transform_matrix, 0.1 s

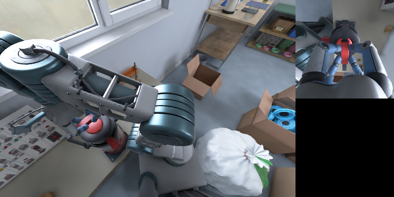R 185 362 413, 0 0 -100, 100 -3 0, 31, tips 0 -25 157, 26 0 157, 0 25 157, -26 0 157. Base. Camera 9 154 787, 53 -8 -84, -14 -99 0
matrix: 0.029 1.000 -0.001 0.185 1.000 -0.029 -0.001 0.362 -0.001 -0.001 -1.000 0.413; gripper: 0.031; thumb: 0.000 -0.025 0.157; index: 0.026 0.000 0.157; middle: 0.000 0.025 0.157; ring: -0.026 0.000 0.157
base: 0.000 0.000 0.000

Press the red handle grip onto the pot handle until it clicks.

matrix: 0.029 1.000 -0.002 0.185 1.000 -0.029 -0.002 0.362 -0.002 -0.002 -1.000 0.411; gripper: 0.017; thumb: 0.001 -0.006 0.148; index: -0.006 0.000 0.138; middle: 0.003 -0.005 0.140; ring: 0.003 0.000 0.140
